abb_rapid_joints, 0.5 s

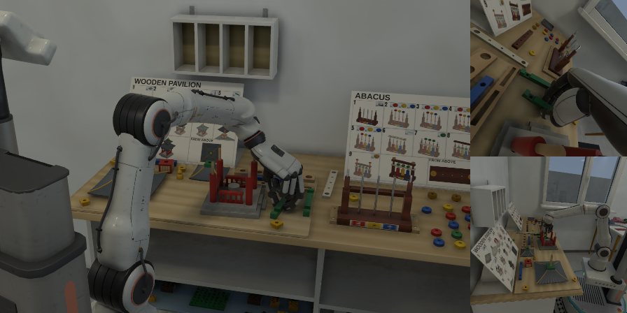R joints 0 11 99 -62 81 71, 610 -123 30, 0 1 -100, 17 -98 -1, 13, tips 22 50 176, 34 85 178, 9 83 178, -14 57 90, -30 56 81. Torso joints 185. Base. Camera -636 -694 751, 79 46 -39, 51 -86 1
MoveAbsJ [-0.3,11.1,98.7,-62.4,81.2,71.4], vmax, fine, tool0;
g_MoveTo 12.9;
Set_thumb [21.6,49.9,176.4];
Set_index [33.5,84.7,177.7];
Set_middle [8.7,83.4,178.0];
Set_ring [-13.8,57.0,90.3];
Set_little [-29.9,55.8,81.4];
Set_torso [184.9];
Set_base [0.0,0.0,0.0];

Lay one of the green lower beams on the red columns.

MoveAbsJ [-0.4,9.6,93.6,-63.5,87.8,64.6], vmax, fine, tool0;
g_MoveTo 0.5;
Set_thumb [23.3,68.0,170.7];
Set_index [32.5,76.0,175.1];
Set_middle [8.2,73.8,174.0];
Set_ring [-13.7,57.9,82.8];
Set_little [-29.6,57.8,75.0];
